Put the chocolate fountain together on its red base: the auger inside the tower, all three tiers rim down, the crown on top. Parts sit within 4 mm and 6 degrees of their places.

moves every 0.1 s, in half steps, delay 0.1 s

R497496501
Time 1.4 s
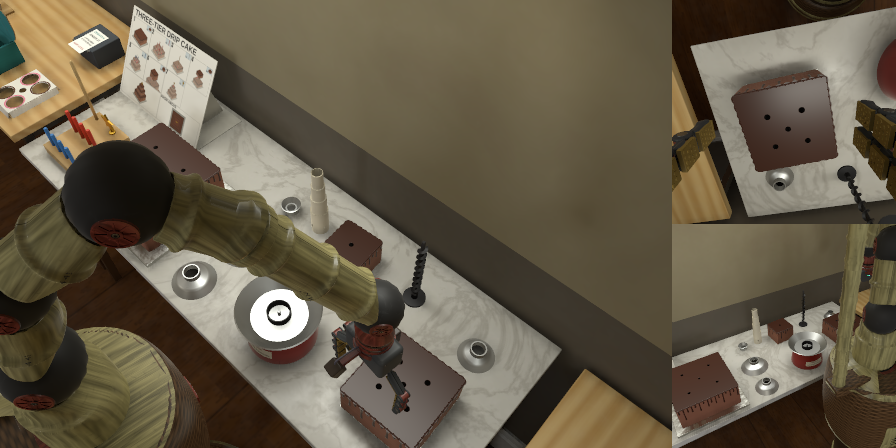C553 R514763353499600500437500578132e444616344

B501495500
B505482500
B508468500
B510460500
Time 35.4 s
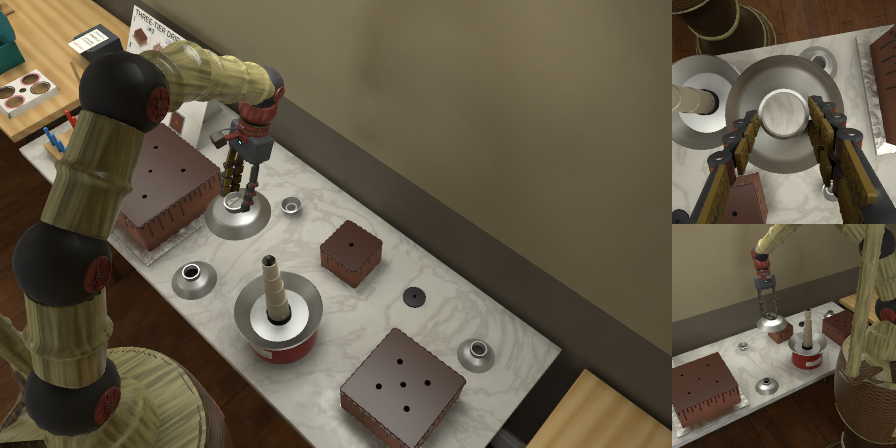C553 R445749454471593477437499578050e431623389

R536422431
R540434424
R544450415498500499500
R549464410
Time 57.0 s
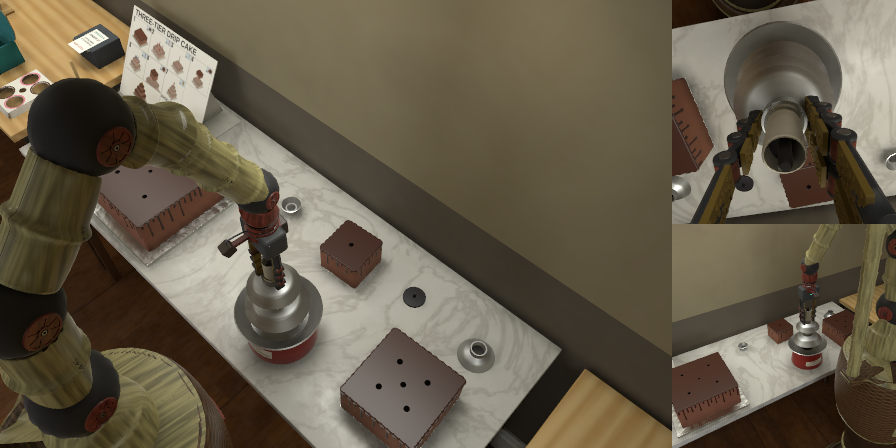C553 R463769415499600501437499578044e430613364

R499508497
R499506497
R499506497
R499506497
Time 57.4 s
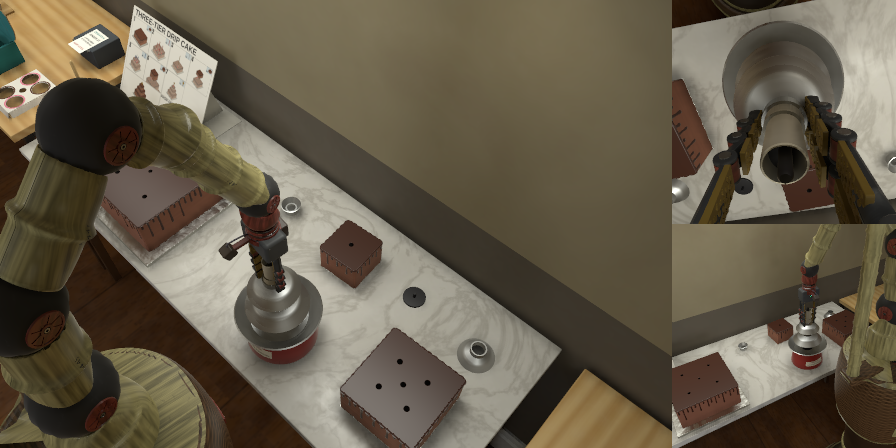C553 R463771415499600500437499578044e431614366

R501506498
R502506496
R500506496
R499508497
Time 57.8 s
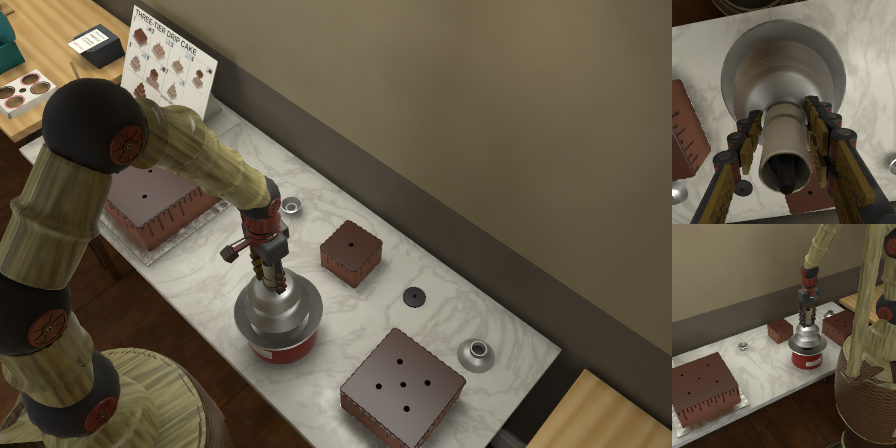C553 R463774415499600500437499578044e432616367

R499506497
hold
R499496497
hold
hold
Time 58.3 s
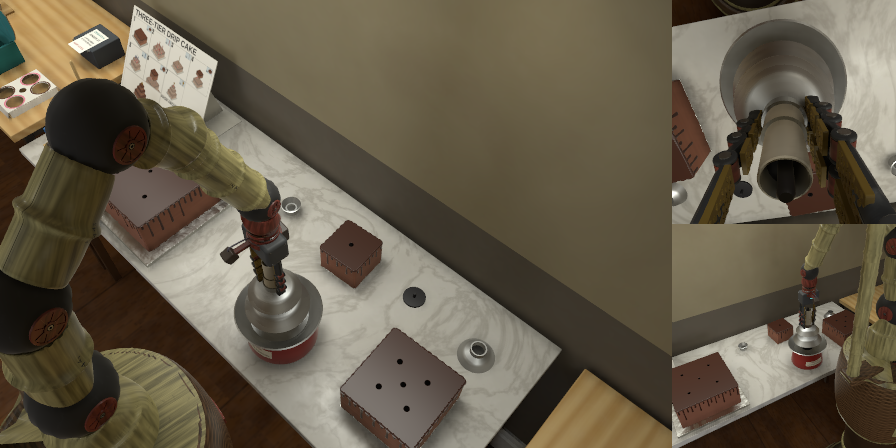C553 R463775415499600500437499578044e432616368

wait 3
R500498496500500500517
hold
hold
R499496497
hold
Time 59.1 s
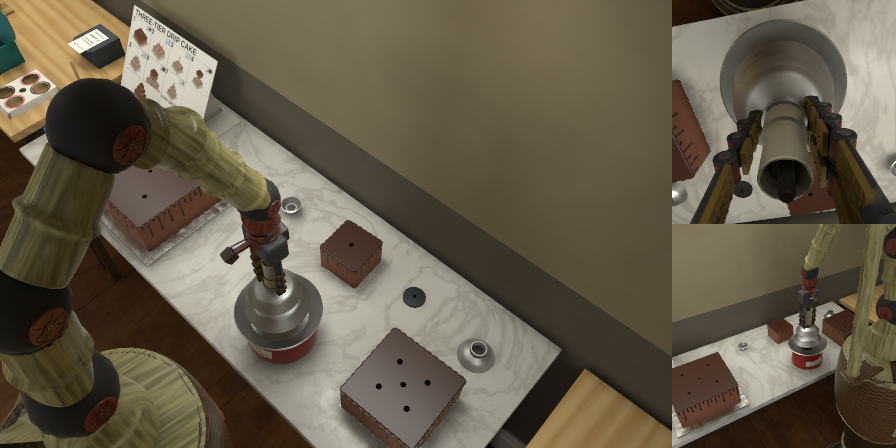C553 R463775415499600500437499578045e432616368

hold
hold
hold
R500488496
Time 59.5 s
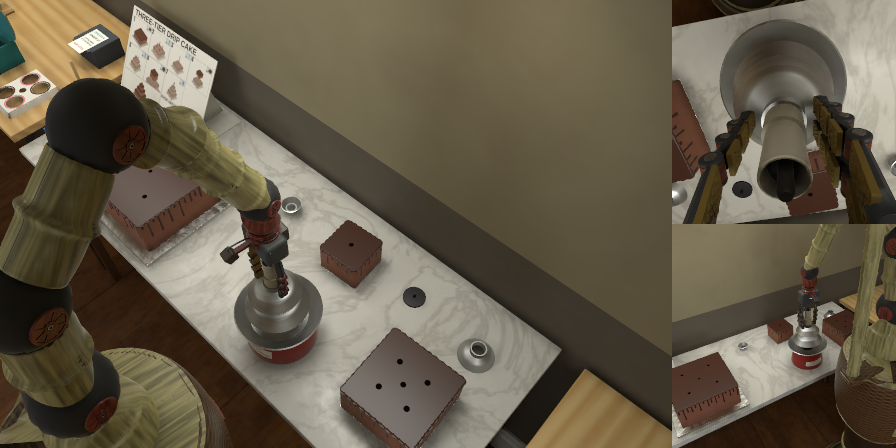C553 R463775415499600500437499578061e432616368

R500462496
R499432497
R499406497
R498398495
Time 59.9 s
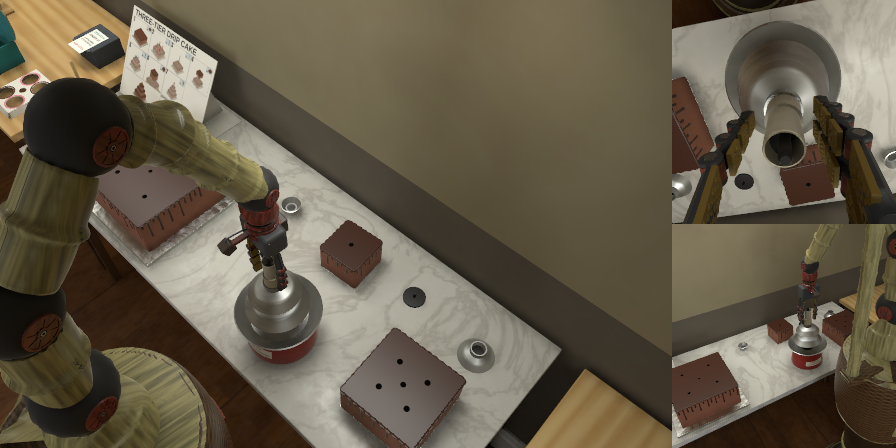C553 R463765415499600501437499578061e429612363

R499402497
R506418496
R522444495
R544470493
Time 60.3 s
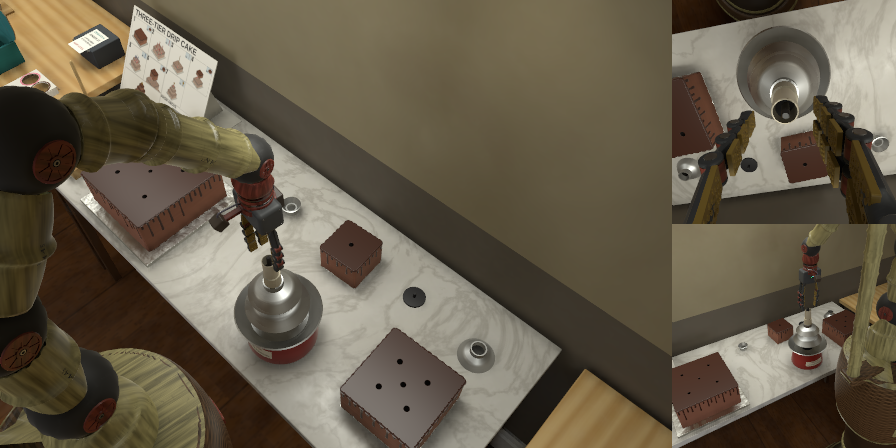C553 R464746414500600501437499578061e421605351

R572496489
R595512484
R604526484
R603534481
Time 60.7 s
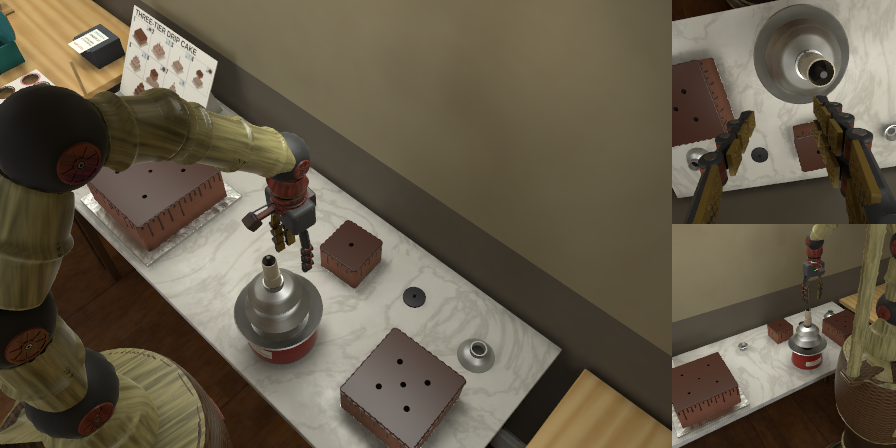C553 R484747412498600500437499578061e431607354

R601538481
R600542482
R599546484
R599548484
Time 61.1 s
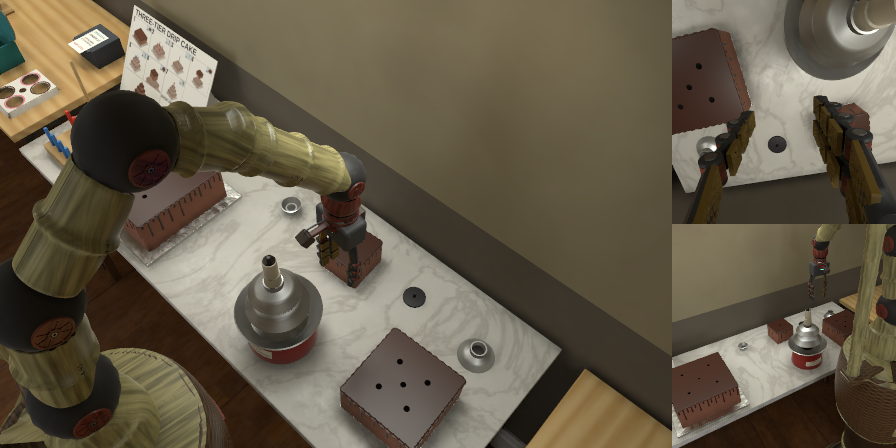C553 R505757409498600500437499578061e447615360

R597550483
R595554484
R595556484500500496500
R593558483
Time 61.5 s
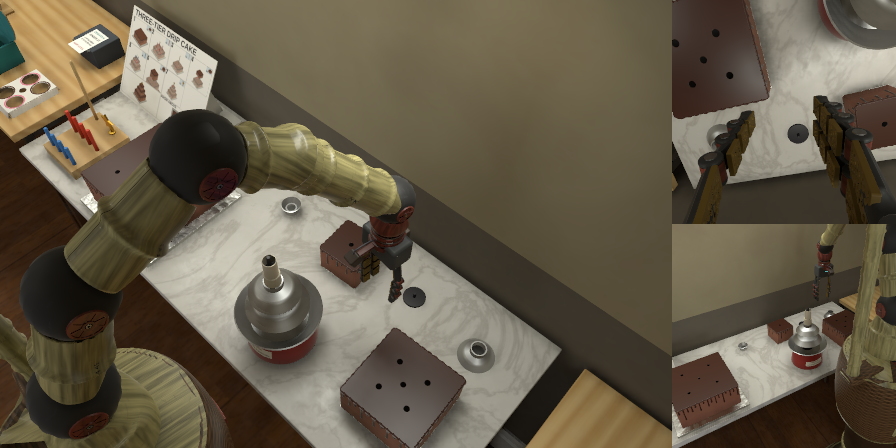C553 R527769406498600500437499578061e463627364

R592560485
R589562486
R587564487
R587566487
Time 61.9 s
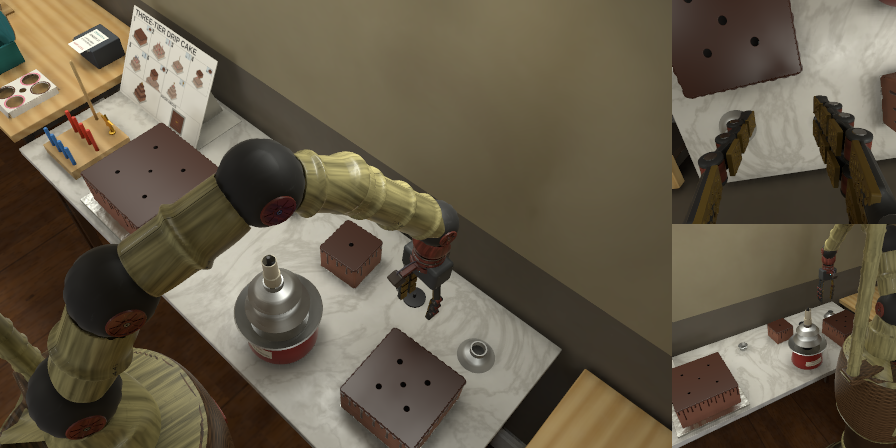C553 R546783403498600500437499578061e479642366

R587568487
R582572487
R580574488
R577576489
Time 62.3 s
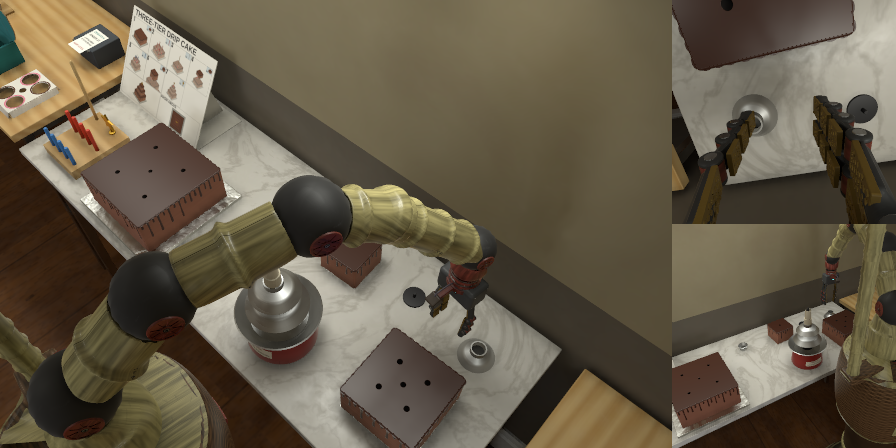C553 R563797401498600500437499578061e489655366

R574578490
R564574492
R550562493
R533542496
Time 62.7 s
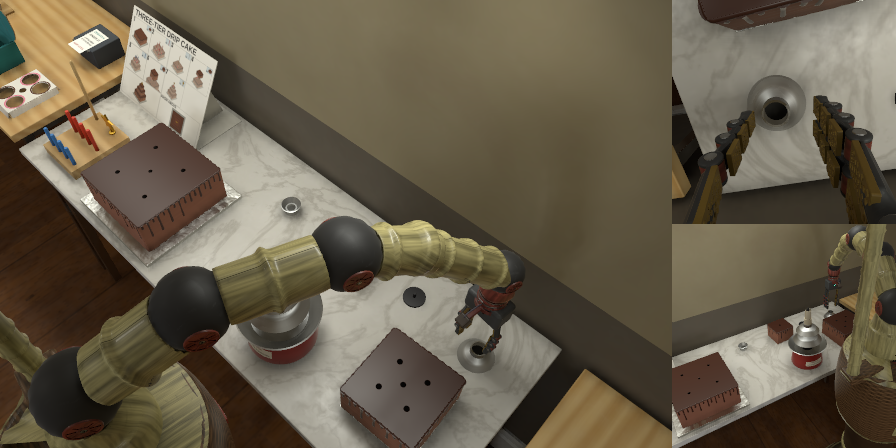C553 R580815398498600500437499578061e502681365

R513518500
hold
hold
hold
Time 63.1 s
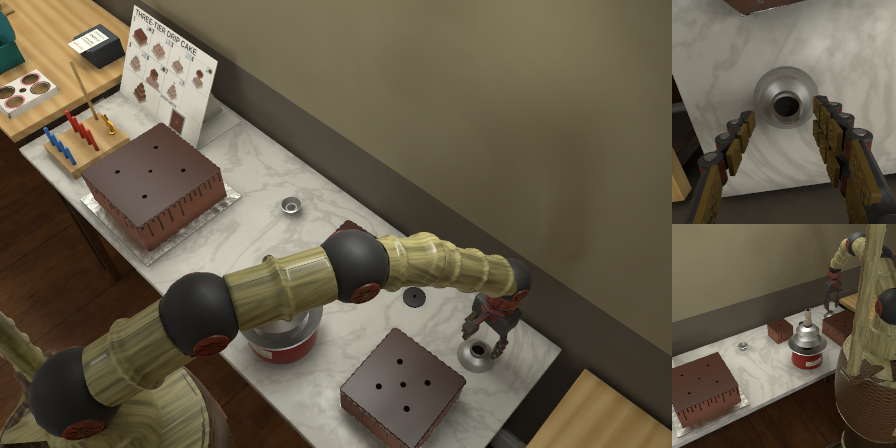C553 R582818398499600500437499578061e503685365

hold
hold
R498498504
R496496503
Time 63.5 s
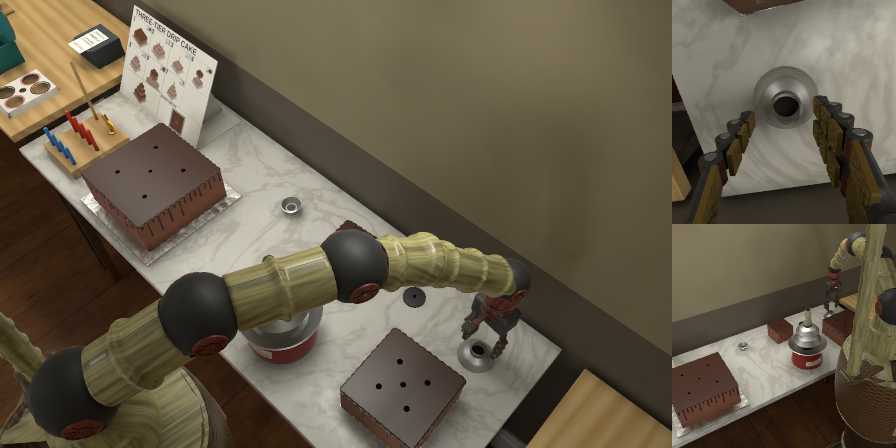C553 R582818398500600500437500578061e503685365

hold
hold
hold
R496518503
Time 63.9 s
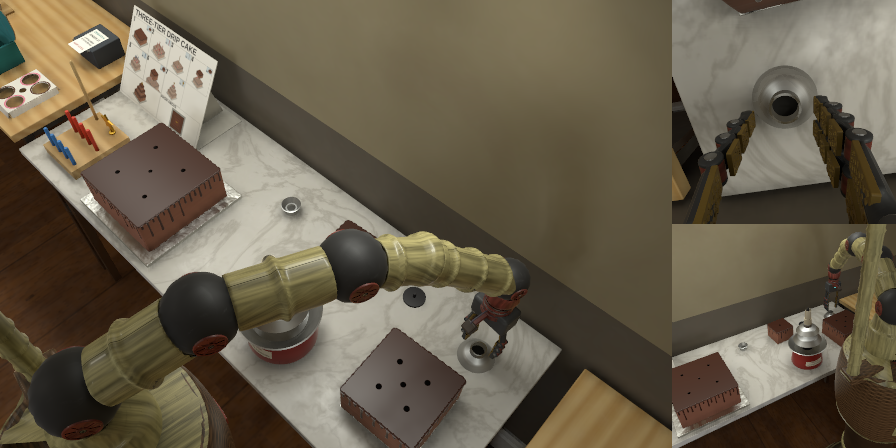C553 R582818399500600500437500578061e503685366

R496540503
R496548503
R499534502
R496518500
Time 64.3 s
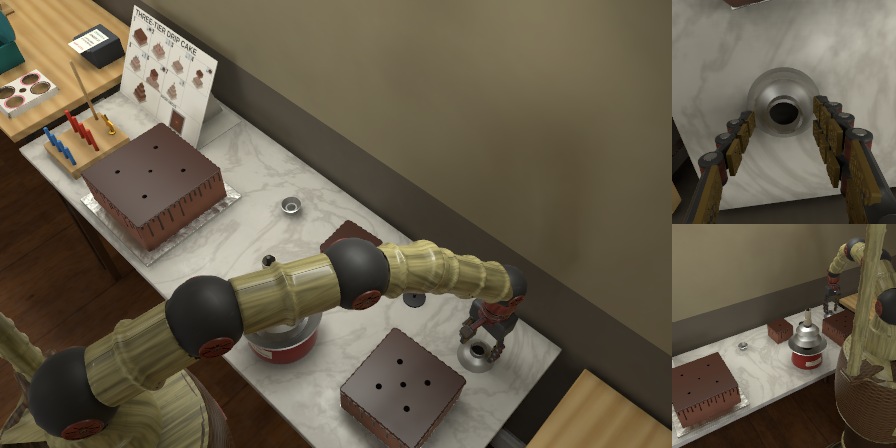C553 R582827399499600500437499578061e504693366

hold
hold
R496494500500500500467
hold
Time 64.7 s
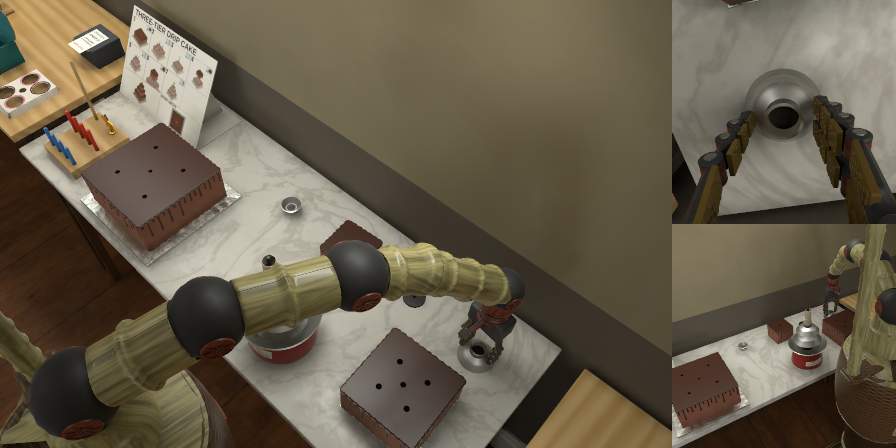C553 R582828399500600500437500578061e504693366

hold
hold
hold
hold
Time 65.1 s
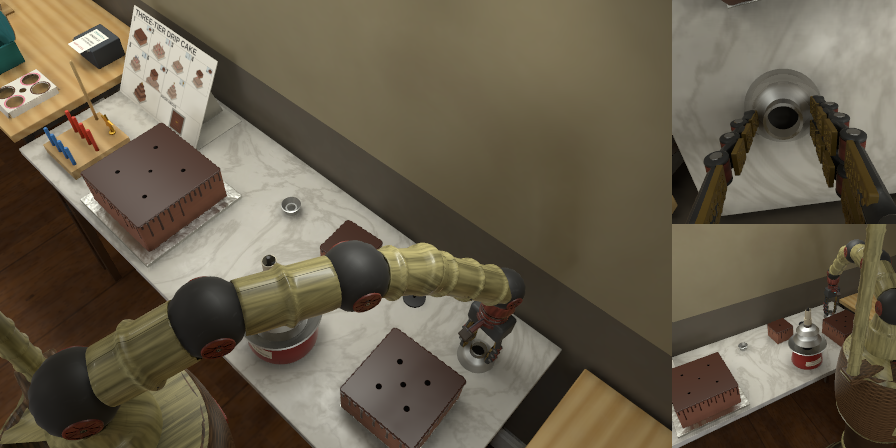C553 R582828399499600500437499578047e504694366

hold
hold
hold
hold
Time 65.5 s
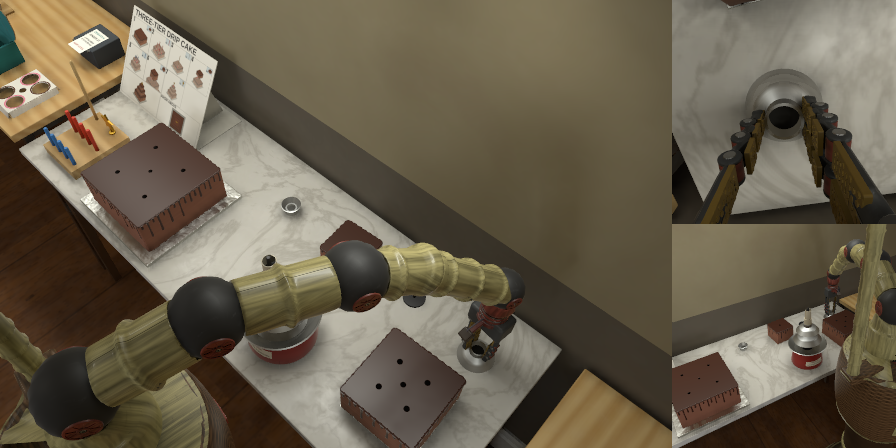C553 R582828399499600500437500578038e504694366

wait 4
R496496498
hold
hold
hold
R496470500
R494442499
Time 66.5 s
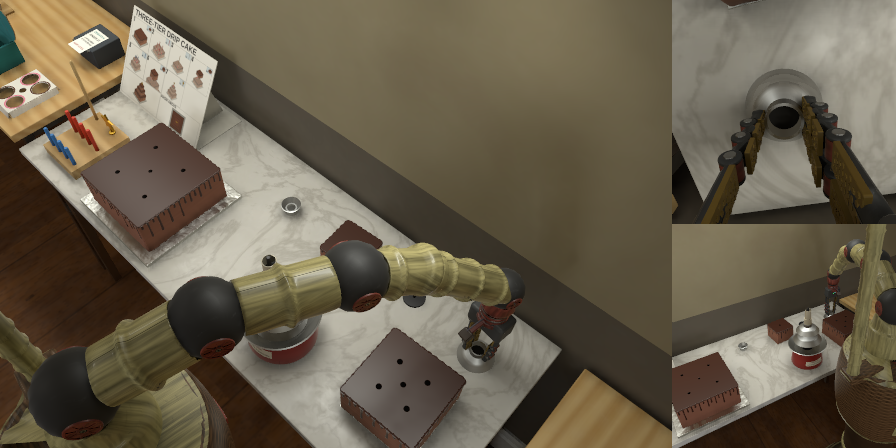C553 R581826399499600500437499578038e504692366

R488412501
R477400502
R469394505
R459396507
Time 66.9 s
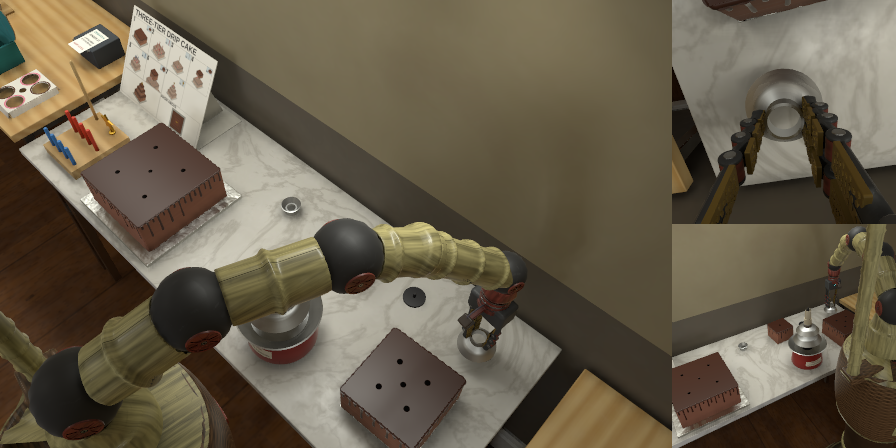C553 R578807399500600501437500578038e499673365

R450400507
R443404507
R436410508
R429412509
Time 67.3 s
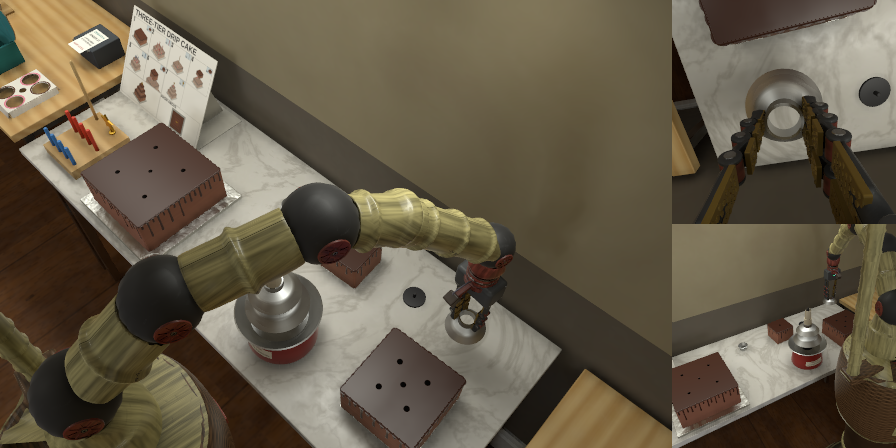C553 R566787401501600501437500578038e489653365

R424418509
R422420509
R417426510
R414430511
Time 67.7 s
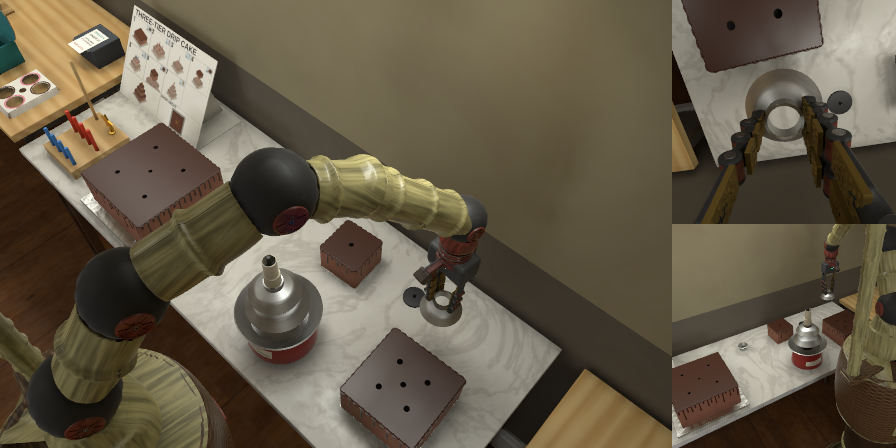C553 R550770403501600500437500578038e475636363

R412432510
R412436510
R407440512
R405444511
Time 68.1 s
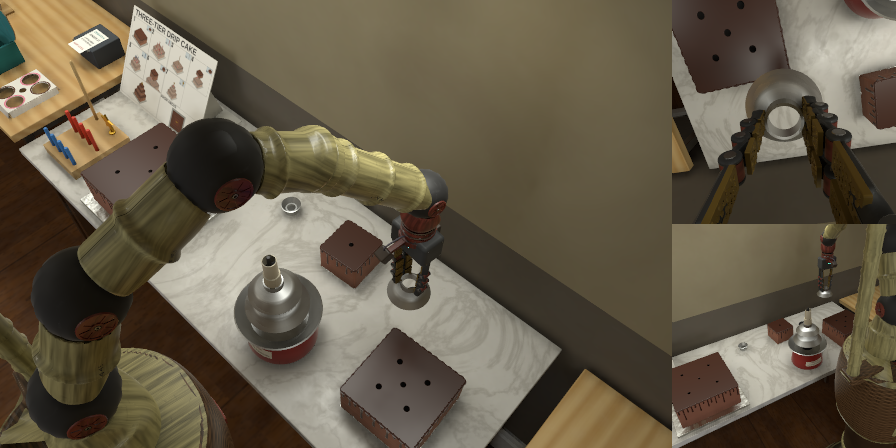C553 R531757406501600500437500578038e460622361

R405446511
R403450512
R403454512
R401458511
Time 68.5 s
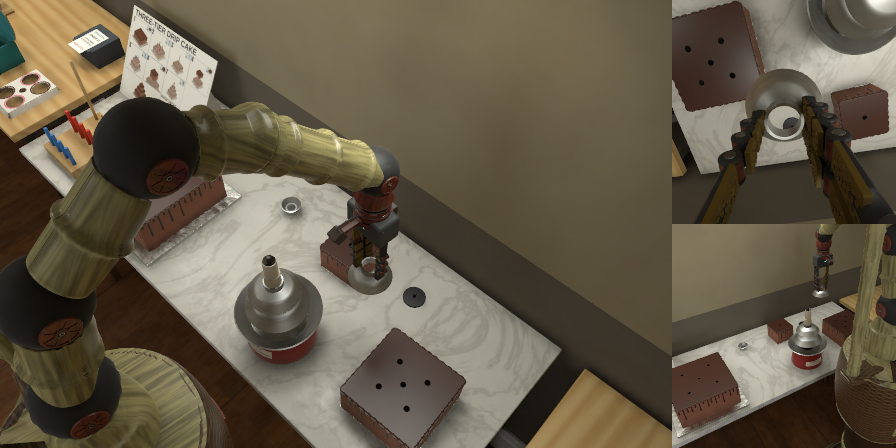C553 R510747409501600500437500578038e444612357

R399462510
R396466511
R396472511
R396478511
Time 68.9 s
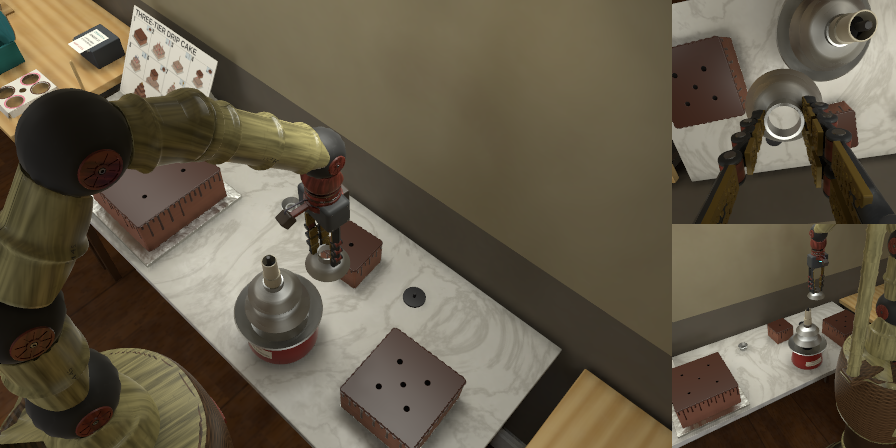C553 R491740411501600500437501578038e433607353

R396484511
R398490512
R415496509
R437502507
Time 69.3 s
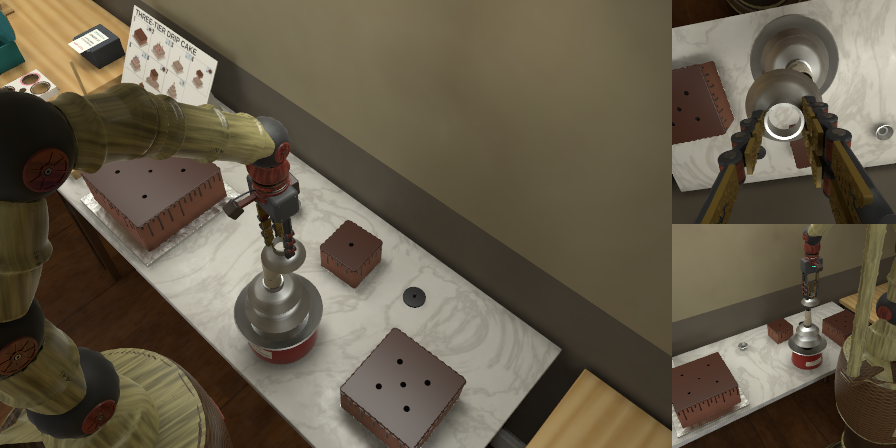C553 R467738415501600500437501578038e419603347

R466502501
hold
hold
hold
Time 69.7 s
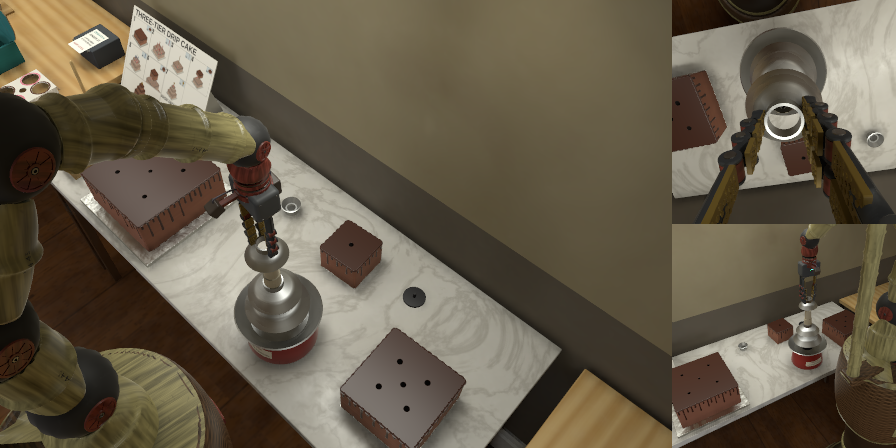C553 R463739415500600500437500578038e418603347

hold
hold
R498496495
hold
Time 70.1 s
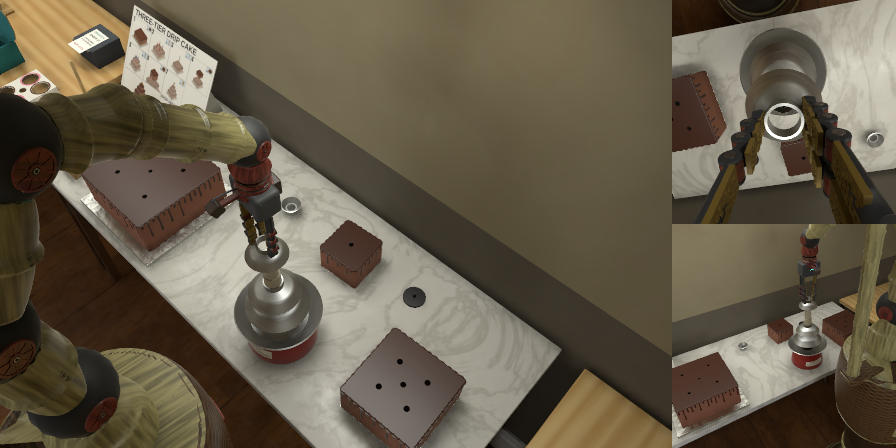C553 R463739415500600500437500578038e418603347

hold
hold
R502520496
R502544496
R501548498
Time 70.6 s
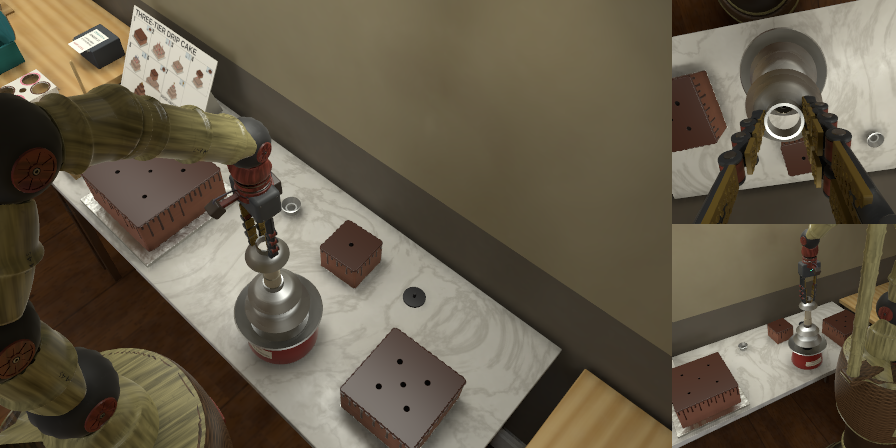C553 R463742415500600500437500578038e420604350

R501536498
R500520496
hold
hold
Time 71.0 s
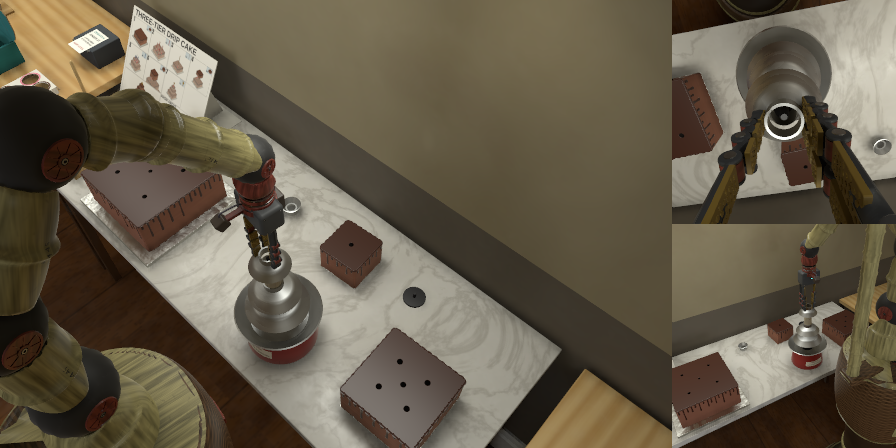C553 R463750415500600500437500578038e422606352

hold
hold
R501500498
R499502497
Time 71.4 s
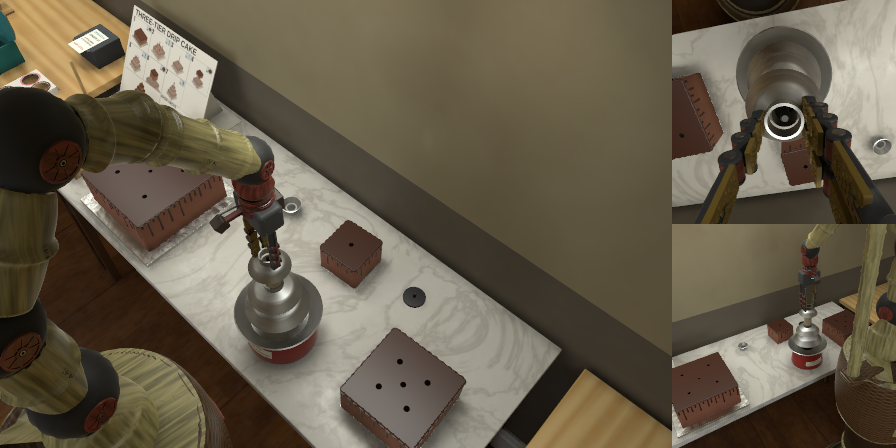C553 R463749415500600500437500578038e422606353

R499504497
R497504496
R499506497
R500506496
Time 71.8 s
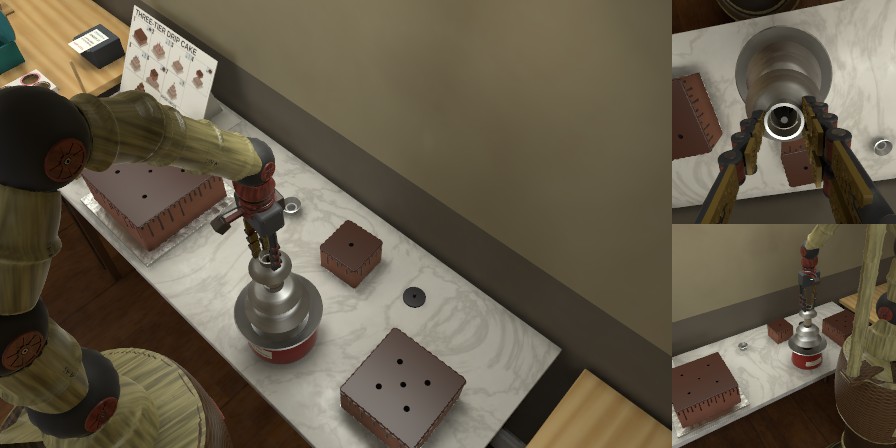C553 R463751415500600500437500578038e423607354

R500508496
R499508497
R499508497
R499506497
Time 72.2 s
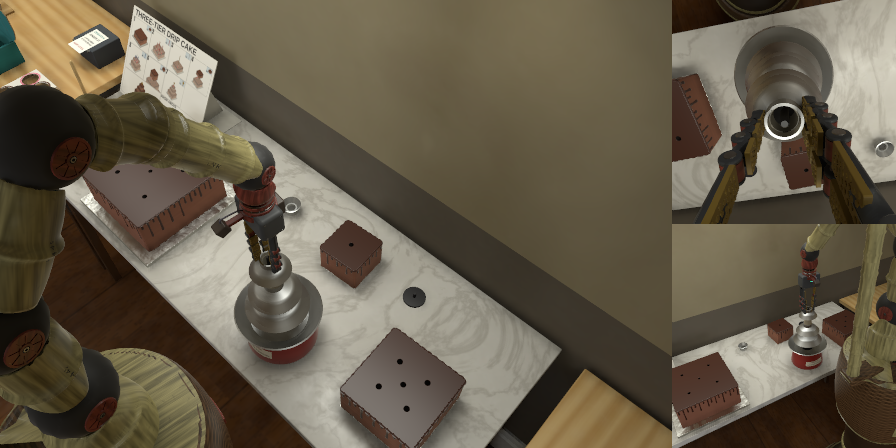C553 R463753415500600500437500578038e424607355

R500506496
R500508496
R500508496
R499508497
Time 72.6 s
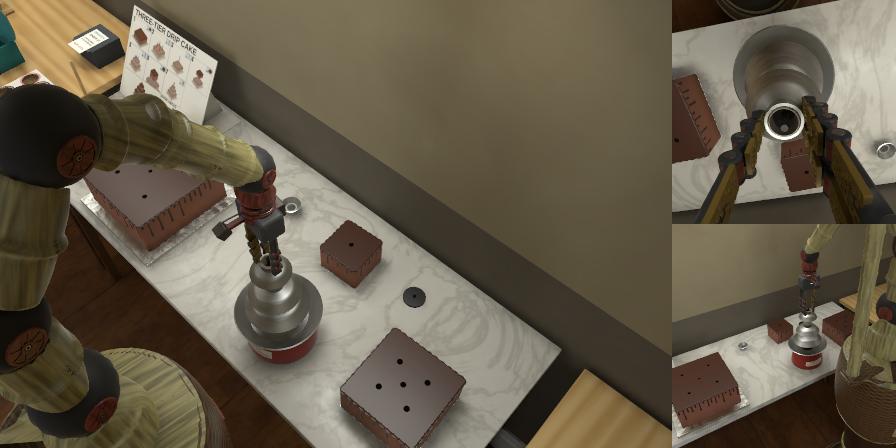C553 R463756415500600500437500578038e424608356

R499506497
R499508497
R499508497
R499508497
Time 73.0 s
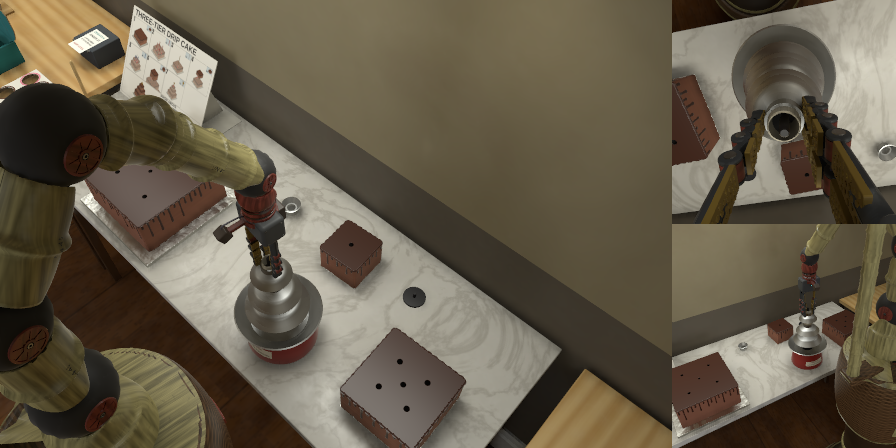C553 R463758415500600500437500578038e425609358

R502506496
R500506496
R499508497
R499508497
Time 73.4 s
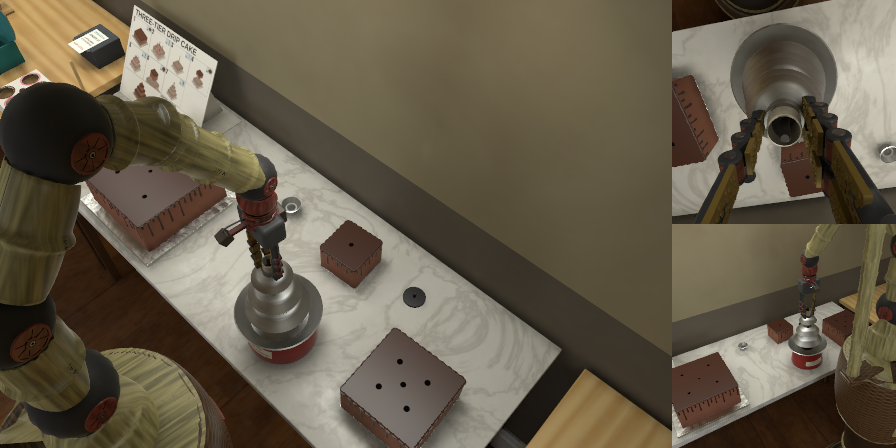C553 R463761415500600500437500578038e426610359

R499506497
R499506497
hold
hold
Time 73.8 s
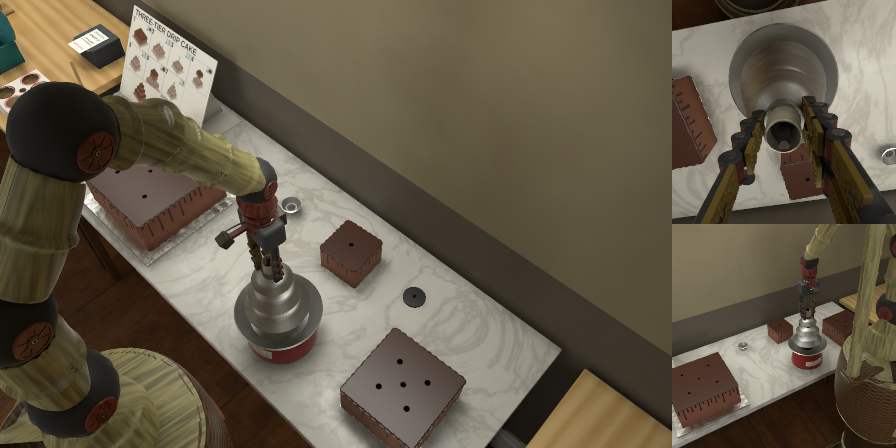C553 R463763415500600500437500578038e427611360

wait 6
R500496496500500500517
hold
hold
hold
hold
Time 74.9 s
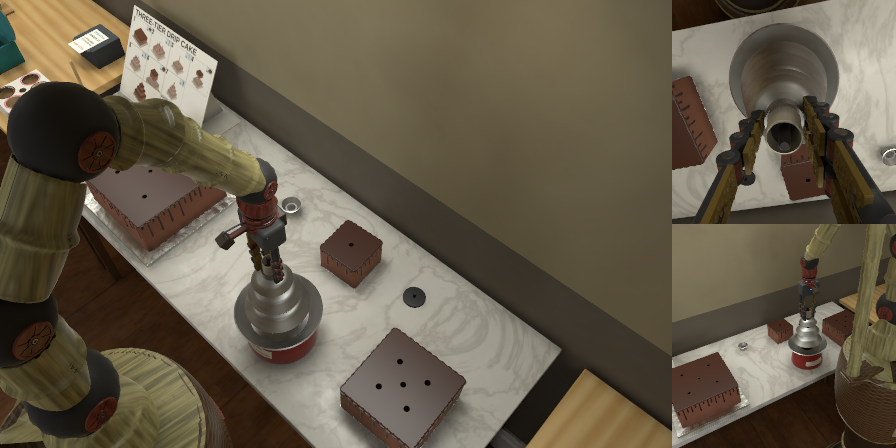C553 R463763415500600500437500578047e427611360

hold
R499486497
R499462497
R499436497
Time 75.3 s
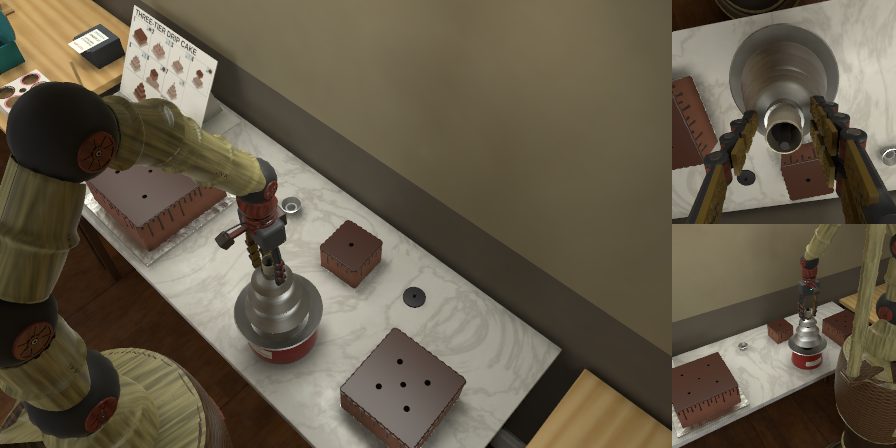C553 R463762415500600500437500578055e427611360

R500420496
R499424502
R499446515
R501474538500500500526
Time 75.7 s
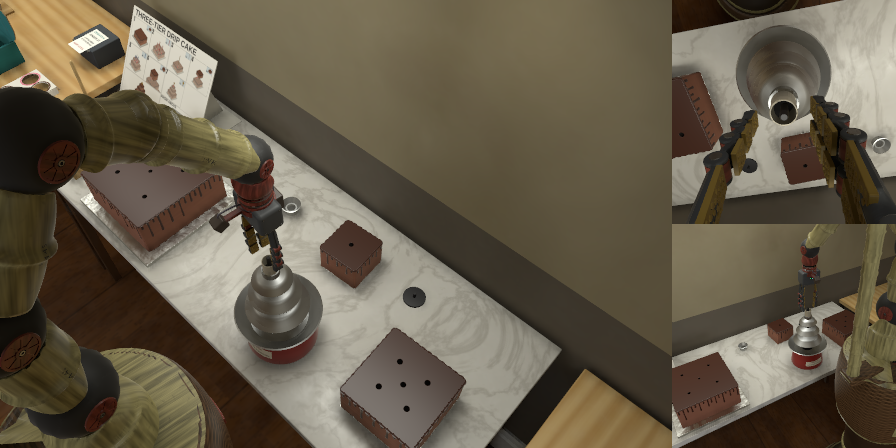C553 R463746416500600500437500578055e420605351

R503502566
R502522586
R499536593
R499544593502500501500
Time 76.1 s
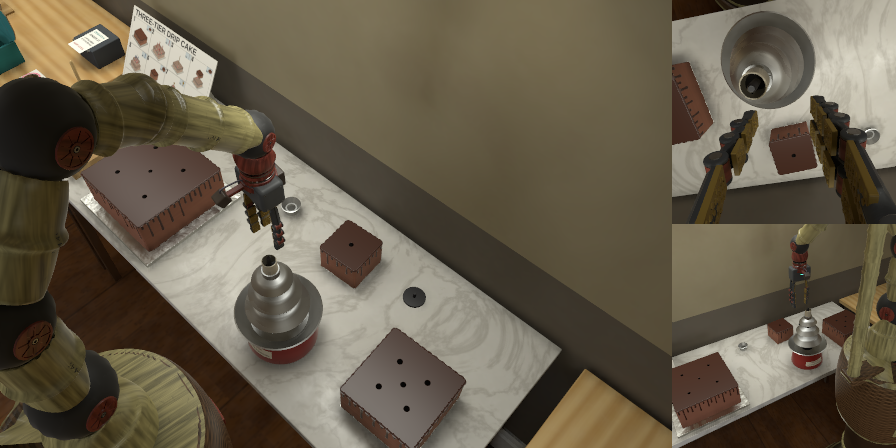C553 R464748431500600499437501578058e425610365

R498550590
R500552587
R501556585
R500560587
